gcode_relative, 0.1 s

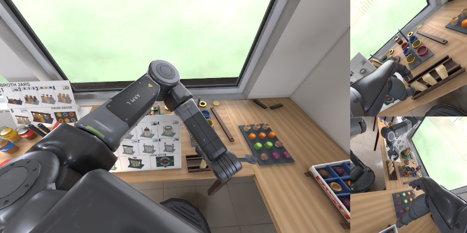R 448 -400 385, 0 0 -100, 17 99 0, 96, tips 15 -12 123, 21 106 124, 4 106 125, -13 107 122, -28 104 102. L 339 17 140, 0 0 -100, -85 -53 0, 24, tips 15 -27 125, 24 -66 126, 6 -66 126, -10 -40 66, -22 -39 60. Base. Head 27 48. Camera 63 33 685, 59 31 -75, 46 -89 0

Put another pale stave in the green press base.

T2 G91 G1 X0.1 Y-0.1 Z-4.5 A0.0 B0.0 C0.0 S23.5
